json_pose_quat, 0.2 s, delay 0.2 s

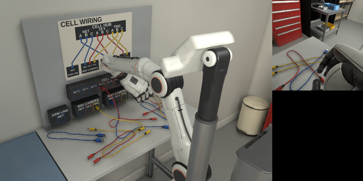R 591 -186 99, 25 -37 -89, -90 -43 -8, 9, tips 24 45 155, 25 89 157, 9 62 105, -14 57 94, -30 56 84. Base. Camera -317 573 772, 69 -55 -47, -62 -79 1
{"arm": {"position": [0.591, -0.186, 0.099], "rotation": [0.090, 0.818, -0.526, 0.213], "gripper": 0.009, "thumb": [0.024, 0.045, 0.155], "index": [0.025, 0.089, 0.157], "middle": [0.009, 0.062, 0.105], "ring": [-0.014, 0.057, 0.094], "little": [-0.030, 0.056, 0.084]}, "base": [0.000, 0.000, 0.000]}

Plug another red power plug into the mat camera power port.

{"arm": {"position": [0.524, -0.176, 0.076], "rotation": [0.150, 0.668, -0.710, 0.162], "gripper": 0.008, "thumb": [0.024, 0.046, 0.155], "index": [0.024, 0.088, 0.157]}}
